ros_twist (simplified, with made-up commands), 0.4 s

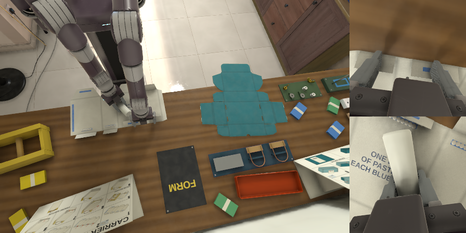R 417 41 17, 31 20 -93, 54 -84 0, 39. L 531 151 30, 10 0 -99, -2 -100 0, 94. Base. Camera 805 189 907, -30 14 -94, 20 98 8

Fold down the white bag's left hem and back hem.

right_twist: {linear: {x: 0.000, y: 0.000, z: 0.000}, angular: {x: 0.00, y: 0.00, z: 0.00}}
right_gripper: {position: 0.032}
left_twist: {linear: {x: -0.026, y: -0.001, z: -0.050}, angular: {x: 0.02, y: -0.02, z: 0.00}}
left_gripper: {position: 0.094}
cmd_vel: {linear: {x: 0.000, y: 0.000}, angular: {z: 0.000}}
